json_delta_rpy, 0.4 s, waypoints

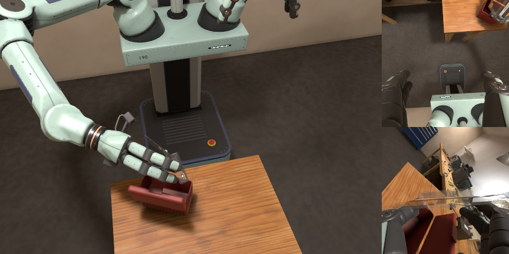R 789 -169 1056, 49 83 -26, 59 -9 80, 93, tips 0 -62 177, 15 62 178, -15 45 178. L 520 112 1272, 0 0 -100, 0 -100 0, 152, tips 0 92 177, 15 -91 178, -15 -91 178. Camera 1173 -204 1673, -62 13 -77, 22 98 -1

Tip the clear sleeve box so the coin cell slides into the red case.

{"right": {"position": {"x": -2.3, "y": -10.0, "z": -2.4}, "rotation": {"roll": 10.8, "pitch": 0.3, "yaw": -3.7}, "grip": 0.51, "thumb": {"thumb_x": 0.0, "thumb_y": 12.3, "thumb_z": 0.1}, "index": {"index_x": 0.0, "index_y": -17.1, "index_z": 0.0}, "middle": {"middle_x": 0.0, "middle_y": 0.8, "middle_z": -0.7}}, "left": {"position": {"x": 0.0, "y": -0.1, "z": 0.0}}}
